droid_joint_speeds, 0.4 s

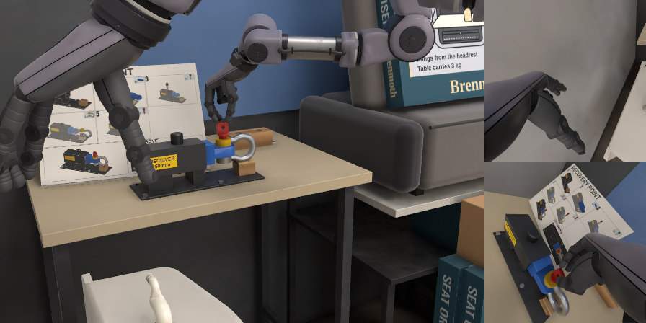R joints -9 5 102 -16 -62 35, 420 -347 158, -1 0 -100, 87 -50 -1, 17, tips 15 31 124, 22 63 125, 5 63 125, -11 41 63, -27 39 57. L joints -13 48 114 35 -59 21, 443 450 278, 0 0 -100, -100 0 0, 96, tips 15 12 123, 26 -105 124, 5 -106 125, -16 -106 122, -40 -102 103. Torso joints 718. Base. Camera 256 891 421, 9 -95 -29, -100 -9 -2

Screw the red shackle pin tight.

[-0.06, 0.71, 0.13, 1.89, 0.14, -2.05, 0.80, 0.000, -0.003, 0.001, 0.001, 0.002, 0.001, 0.000, 0.000, 0.000, 0.001, -0.001, 0.003, 0.000, -0.001, 0.002, 0.00, 0.01, 0.00, 0.00, 0.00, 0.00, 0.00, 0.000, 0.000, 0.000, 0.000, 0.000, 0.000, 0.000, 0.000, 0.000, 0.000, 0.000, 0.000, 0.000, 0.000, 0.000, 0.000, 0.000, 0.000, 0.000]
